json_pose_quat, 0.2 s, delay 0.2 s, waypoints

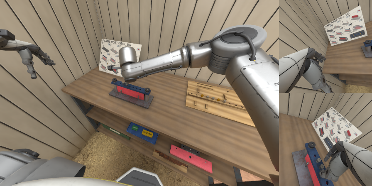R 602 226 133, 0 1 -100, 92 40 0, 18, tips 15 26 134, 17 74 135, 7 47 74, -11 43 66. L 415 562 284, 0 0 -100, -94 -35 0, 104, tips 9 10 133, 25 -112 135, 6 -113 135, -11 -113 131. Base. Camera 134 23 510, 70 17 -70, 24 -97 0
{"right": {"position": [0.602, 0.226, 0.133], "rotation": [0.003, -0.549, -0.836, -0.002], "gripper": 0.018, "thumb": [0.015, 0.026, 0.134], "index": [0.017, 0.074, 0.135], "middle": [0.007, 0.047, 0.074], "ring": [-0.011, 0.043, 0.066]}, "left": {"position": [0.415, 0.562, 0.284], "rotation": [0.000, -0.821, 0.571, -0.001], "gripper": 0.104, "thumb": [0.009, 0.010, 0.133], "index": [0.025, -0.112, 0.135], "middle": [0.006, -0.113, 0.135], "ring": [-0.011, -0.113, 0.131]}, "base": [0.000, 0.000, 0.000]}

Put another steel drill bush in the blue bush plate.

{"right": {"position": [0.612, 0.168, 0.151], "rotation": [-0.001, -0.545, -0.838, 0.000], "gripper": 0.019, "thumb": [0.014, 0.026, 0.134], "index": [0.017, 0.075, 0.135], "middle": [0.006, 0.047, 0.080], "ring": [-0.011, 0.043, 0.071]}, "left": {"position": [0.415, 0.562, 0.283], "rotation": [-0.001, -0.818, 0.575, 0.000]}}
